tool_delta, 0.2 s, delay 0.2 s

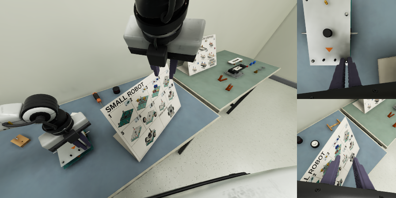R 51 170 282, 18 82 54, 95 0 -32, 36. L -279 461 162, 0 100 0, 64 0 77, 8. Base. Camera 1371, 0 72 70, 100 0 0

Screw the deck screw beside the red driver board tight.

R500500500 L500500500500500524492 B500500500
